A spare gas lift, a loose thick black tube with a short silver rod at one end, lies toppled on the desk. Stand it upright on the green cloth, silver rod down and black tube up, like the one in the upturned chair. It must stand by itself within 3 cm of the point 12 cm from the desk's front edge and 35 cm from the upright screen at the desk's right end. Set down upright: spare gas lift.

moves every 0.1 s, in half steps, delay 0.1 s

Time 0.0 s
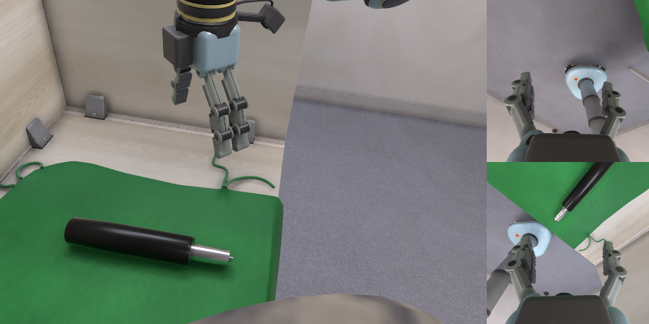C542 R494579357499600500441500580104e557539404 L581583202501600500441500581104e642551246

hold
R498502501500502500500
R496506499500508500500
R489512497501516502500
R480520496499526503500
R472526496499532503500
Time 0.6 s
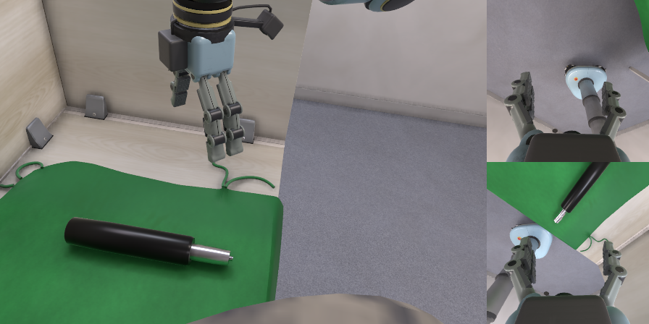C542 R492581357499600500447499585104e557539403 L581583202501600500441500581104e642551246

R470530497499534503500
R470530497499534504500
R470528497499536504500
R472528496499536504500
R469528495501536504500
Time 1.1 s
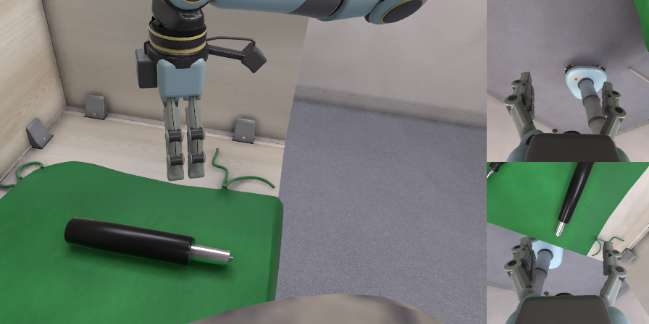C542 R484589356497600499475500597104e556541396 L581583202501600500441500581104e642551246

R470530497501536504500
R470528497499536504500
R474526498499532504500
R476522497499528504500
R480518498501522504500
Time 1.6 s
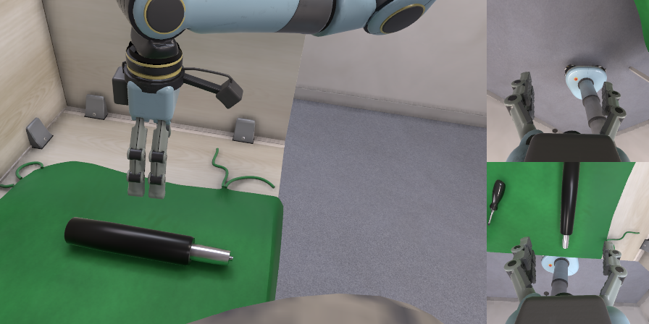C542 R477596355494600500505500600104e553542388 L581583202501600500441500581104e642551246

R487512498501516502500
R494506500501508502500
R498500501
hold
hold
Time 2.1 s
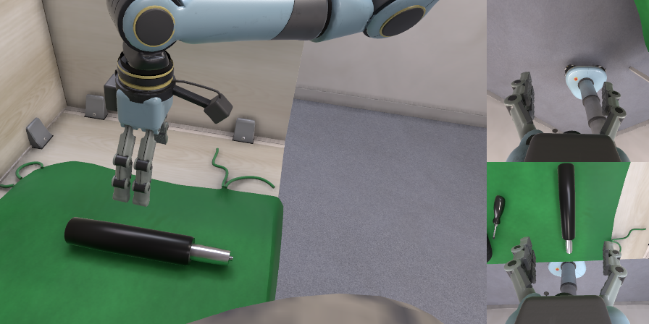C542 R474598355493600501515500599104e552542385 L581583202501600500441500581104e642551246

hold
R500500500
R501508502e500510500 L503508501e500510500
R500524500e500524500 L503524501e500526500
R503542501e500540500 L502542499e500540500
R502552499e501546497 L500552500e503546501
R500552500e501546497 L500552500e501546502
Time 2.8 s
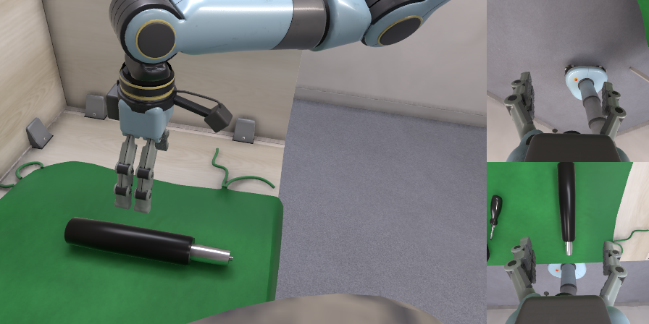C542 R474603355493600501515500599104e552546385 L581588202501600500441500581104e642555246

R500548500e499544498 L501548502e501546502
R500542500e500544500 L500542500e500544500
R500542500e501544502 L500542500e500544500
R500540500e499544503 L500542500e500544500
R501542502e499544503 L502544499e500546500
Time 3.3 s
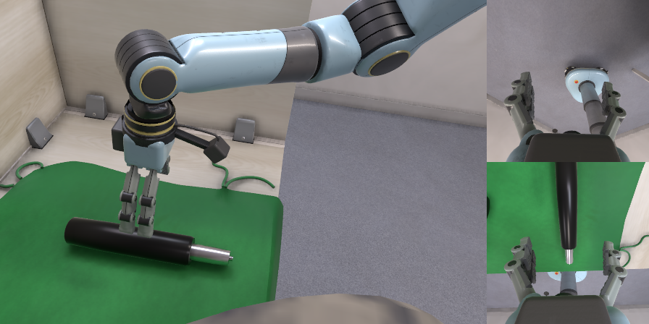C542 R474616355493600501515500599104e552557385 L581600202501600500441500581104e642567246

R501538502e499544503 L502538499e499544498
R502528499e497540505 L500526500e497540497
hold
R500500500
hold
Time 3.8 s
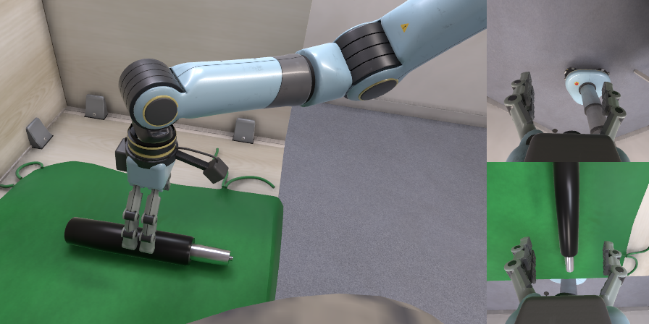C542 R474624355493600501515500599104e552567386 L581609202501600500441500581104e642577246

hold
hold
R492508502500502500479
R483520505
R475540506
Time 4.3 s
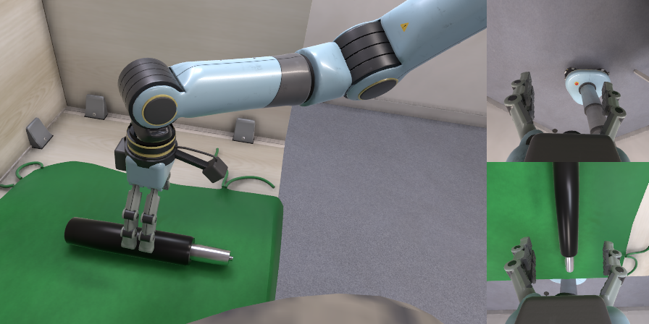C542 R474624355493600501515500599103e551567385 L581608202501600500441500581104e642576246

R473558506
R478566505498500501500
R487566504
R493558504
R496548501
